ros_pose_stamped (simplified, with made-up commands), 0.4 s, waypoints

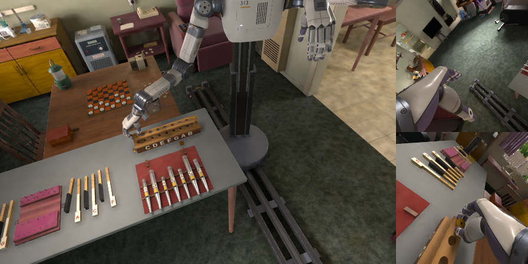R 437 -646 913, 1 1 -100, 37 -93 0, 18, tips 16 31 124, 24 64 125, 6 65 125, -10 41 57, -22 41 51. L 572 88 1416, 0 0 -100, -100 0 0, 96, tips 15 12 123, 21 -106 124, 4 -106 125, -13 -107 122, -28 -104 102. Base. Camera 1266 -224 1816, -67 -7 -74, 1 100 -10
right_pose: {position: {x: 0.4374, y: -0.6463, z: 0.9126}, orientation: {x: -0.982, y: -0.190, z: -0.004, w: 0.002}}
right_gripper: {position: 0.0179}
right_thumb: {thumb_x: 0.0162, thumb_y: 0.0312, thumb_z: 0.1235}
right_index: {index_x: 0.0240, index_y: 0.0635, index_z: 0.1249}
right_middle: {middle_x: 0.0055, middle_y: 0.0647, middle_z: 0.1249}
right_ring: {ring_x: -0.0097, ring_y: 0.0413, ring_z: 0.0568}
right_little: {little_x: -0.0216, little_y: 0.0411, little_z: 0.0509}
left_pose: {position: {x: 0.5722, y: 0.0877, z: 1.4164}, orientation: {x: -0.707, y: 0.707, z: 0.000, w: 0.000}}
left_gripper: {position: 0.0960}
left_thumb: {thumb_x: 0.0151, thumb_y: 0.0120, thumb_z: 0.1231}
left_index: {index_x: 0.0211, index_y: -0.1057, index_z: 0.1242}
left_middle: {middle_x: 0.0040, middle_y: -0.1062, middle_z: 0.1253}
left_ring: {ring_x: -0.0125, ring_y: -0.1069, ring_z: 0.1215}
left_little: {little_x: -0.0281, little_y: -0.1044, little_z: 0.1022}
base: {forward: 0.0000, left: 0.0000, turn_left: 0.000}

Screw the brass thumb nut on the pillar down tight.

right_pose: {position: {x: 0.4374, y: -0.6463, z: 0.9126}, orientation: {x: -0.965, y: 0.264, z: -0.001, w: -0.001}}
right_gripper: {position: 0.0034}
right_thumb: {thumb_x: 0.0162, thumb_y: 0.0476, thumb_z: 0.1181}
right_index: {index_x: 0.0225, index_y: 0.0553, index_z: 0.1224}
right_middle: {middle_x: 0.0055, middle_y: 0.0551, middle_z: 0.1214}
right_ring: {ring_x: -0.0098, ring_y: 0.0419, ring_z: 0.0563}
right_little: {little_x: -0.0214, little_y: 0.0416, little_z: 0.0508}
left_pose: {position: {x: 0.5723, y: 0.0882, z: 1.4157}, orientation: {x: -0.707, y: 0.707, z: 0.000, w: 0.000}}
base: {forward: -0.0001, left: 0.0000, turn_left: 0.000}
